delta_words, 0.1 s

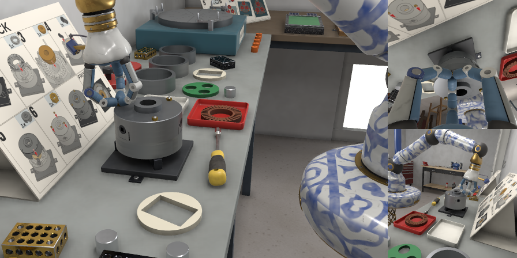R -144 314 782, 15 99 -3, 87 -12 47, 5, tips 0 -10 132, 9 5 132, -9 5 133. Base. Camera 426, 0 42 91, 100 0 0

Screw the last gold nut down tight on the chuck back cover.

R left 1 up 1 tipnear 3 ccw 22 open 3t500498500i501501500m499501500 B500500500
